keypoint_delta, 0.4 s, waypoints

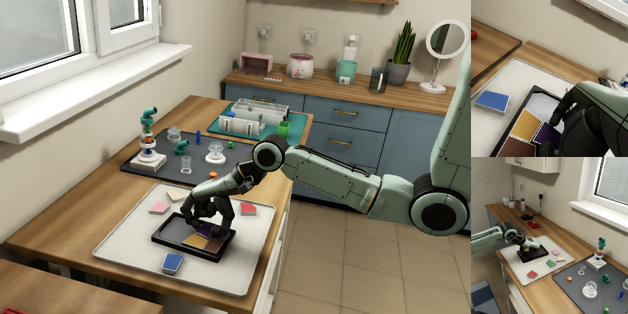R -35 605 758, -8 98 -17, -90 0 43, 17, tips 22 31 129, 23 80 131, 8 54 76, -14 52 67. Camera 1450, 3 46 89, 100 -6 0

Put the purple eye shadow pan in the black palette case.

R500504499496500502505500498t500499500i500501500m500500500r500500500
